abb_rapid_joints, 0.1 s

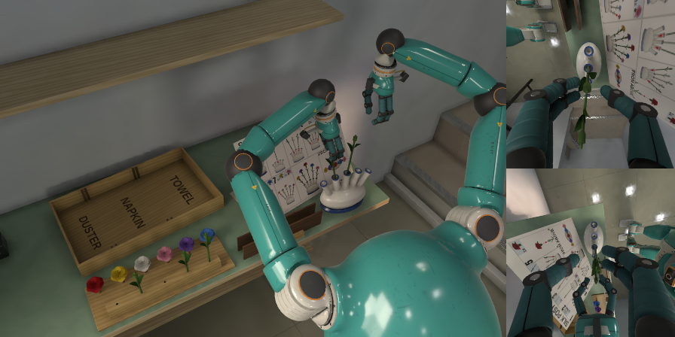R joints 160 68 -103 81 -53 104 45, 501 -206 349, 0 0 -100, -100 1 0, 32, tips 0 -25 146, 12 24 146, -12 24 147. L joints 134 38 -69 78 -68 91 72, 498 -72 254, 0 -24 -97, 100 -3 0, 29, tips 0 23 145, 12 -23 147, -12 -23 146. Torso joints 375. Base. Camera -343 519 1159, 66 -26 -70, -38 -93 -1
T_ROB_R: MoveAbsJ [159.8,67.8,-102.6,81.1,-53.4,104.4,45.5], vmax, fine, tool0;
T_ROB_R: g_MoveTo 32.0;
T_ROB_R: Set_thumb [0.0,-25.1,145.6];
T_ROB_R: Set_index [11.5,24.1,146.4];
T_ROB_R: Set_middle [-11.5,23.9,146.8];
T_ROB_L: MoveAbsJ [134.2,38.0,-69.3,78.2,-68.1,91.1,72.2], vmax, fine, tool0;
T_ROB_L: g_MoveTo 28.7;
T_ROB_L: Set_thumb [0.0,22.9,145.0];
T_ROB_L: Set_index [11.5,-23.0,146.5];
T_ROB_L: Set_middle [-11.5,-22.6,146.3];
Set_torso [375.0];
Set_base [0.0,0.0,0.0];

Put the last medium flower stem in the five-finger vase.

T_ROB_R: g_MoveTo 32.4;
T_ROB_R: Set_thumb [0.0,-25.6,145.6];
T_ROB_R: Set_index [11.5,24.2,146.3];
T_ROB_R: Set_middle [-11.5,24.0,146.8];
T_ROB_L: MoveAbsJ [134.2,38.2,-69.3,78.2,-68.0,91.3,72.1], vmax, fine, tool0;
T_ROB_L: g_MoveTo 28.1;
T_ROB_L: Set_thumb [0.0,23.1,144.9];
T_ROB_L: Set_index [11.5,-22.7,146.4];
T_ROB_L: Set_middle [-11.5,-22.2,146.2];
Set_base [0.1,0.1,0.0];
